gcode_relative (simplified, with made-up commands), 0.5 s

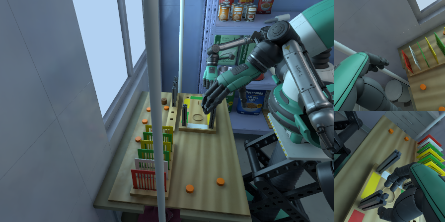R 327 -295 178, -2 -1 -100, 6 100 -1, 39, tips 15 20 125, 24 74 125, 6 73 125, -10 40 65, -22 40 59. L 348 199 418, 0 0 -100, -98 -18 0, 96, tips 15 12 123, 21 -106 124, 4 -106 125, -13 -107 122, -28 -104 102. Base. Camera 454 707 754, 11 -80 -59, -99 -12 -1

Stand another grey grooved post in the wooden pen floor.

T1 G91 G1 X78.5 Y-4.1 Z19.7 A-0.1 B-0.6 C-28.2 S39.1
T1 M100 (ring) -0.1 0.0 1.4
T1 M100 (little) 0.8 -1.0 0.6
